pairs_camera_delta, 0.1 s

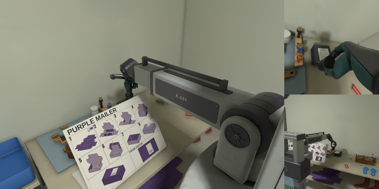R -74 -2 1066, 2 89 46, -2 -46 89, 40, tips 15 18 122, 24 72 123, 6 72 123, -8 29 64, -17 31 56. Base. Camera 675, -2 -89 -46

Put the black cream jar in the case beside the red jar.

position x=+2 y=-1 z=-1 rotation rx=+0.0 ry=-0.1 rz=+0.1 grip=-15 thumb thumb_x=+1 thumb_y=+16 thumb_z=-3 index index_x=-1 index_y=-10 index_z=-2 middle middle_x=+0 middle_y=-7 middle_z=-2 ring ring_x=+0 ring_y=-1 ring_z=-1 little little_x=+1 little_y=+0 little_z=+1 | base forward=+9 left=-62 turn_left=+0.1
